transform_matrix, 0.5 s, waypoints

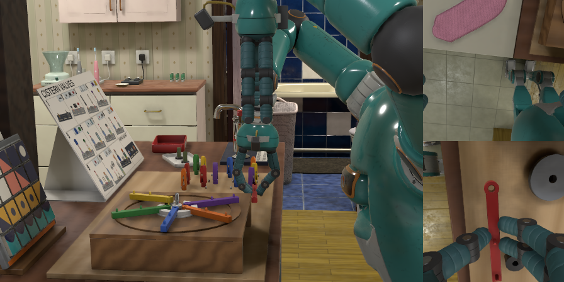R 344 -199 62, 5 -1 -100, 100 -2 5, 6, tips 0 -11 146, 12 12 146, -12 12 146. L 344 296 324, 0 0 -100, 0 -100 0, 126, tips 0 75 145, 12 -74 147, -12 -74 147. Base. Camera 353 1223 466, 6 -98 -20, -100 -6 -2
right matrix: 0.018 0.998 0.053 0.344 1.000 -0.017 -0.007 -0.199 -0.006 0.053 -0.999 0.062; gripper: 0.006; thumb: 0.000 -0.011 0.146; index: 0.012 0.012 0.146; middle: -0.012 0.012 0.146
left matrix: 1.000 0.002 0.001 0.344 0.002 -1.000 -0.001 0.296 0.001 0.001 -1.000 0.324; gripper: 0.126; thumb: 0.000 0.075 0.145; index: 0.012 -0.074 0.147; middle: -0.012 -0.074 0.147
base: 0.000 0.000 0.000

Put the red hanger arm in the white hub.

right matrix: 0.022 0.998 0.051 0.359 1.000 -0.022 -0.008 -0.183 -0.007 0.051 -0.999 0.094; gripper: 0.000; thumb: 0.000 0.002 0.139; index: 0.012 0.002 0.142; middle: -0.012 0.002 0.142
